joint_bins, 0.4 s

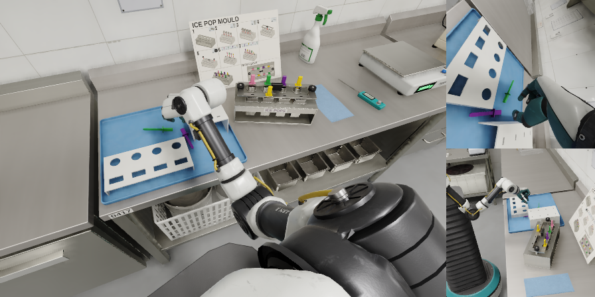R joints 24 7 103 25 -80 -55, 576 -231 1033, 42 -22 -88, 60 80 9, 13, tips 15 27 124, 15 66 125, 6 44 74, -10 40 66, -22 39 60. Torso joints 457. Base. Head -35 52. Camera 53 -48 1553, 50 -36 -79, -58 -81 0

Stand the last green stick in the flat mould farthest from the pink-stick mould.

134 117 105 96 151 194 34 128 128 128 128 128 128 128 128 128 128 128 128 128 128 128 128 128 128 128 128 128
